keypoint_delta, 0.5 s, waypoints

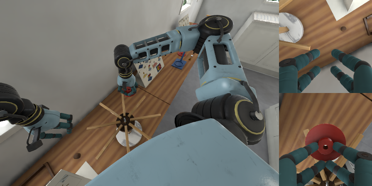R -62 424 312, -1 100 2, 99 1 -10, 23, tips 18 -19 131, 19 20 131, -19 7 126, -19 -8 126. L -310 396 101, 0 100 0, -92 0 -39, 20, tips 19 18 131, 19 -18 131, -19 -18 131, -19 18 131. Base. Camera 738, 0 81 58, 100 0 0

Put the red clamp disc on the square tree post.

R496492364518500484488498507t500509497i500486496m500499500r500501500 L500500500504500502495500498i500500500m500500500r500500500 B500500500
